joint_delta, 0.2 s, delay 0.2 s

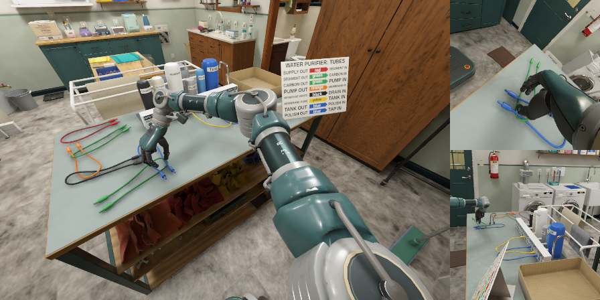R joints 94 31 -105 58 -43 77 99, 611 -106 925, -6 -2 -100, -20 98 0, 30, tips 15 24 125, 23 69 126, 6 69 125, -10 40 66, -22 39 60. Torso joints 652. Base. Head -36 43. Camera 122 -52 1379, 59 -43 -68, -59 -81 0

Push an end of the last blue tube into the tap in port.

R498484501499499470533501t500500500i500501500m500501500r500500500l500500499 B500500500 E500500
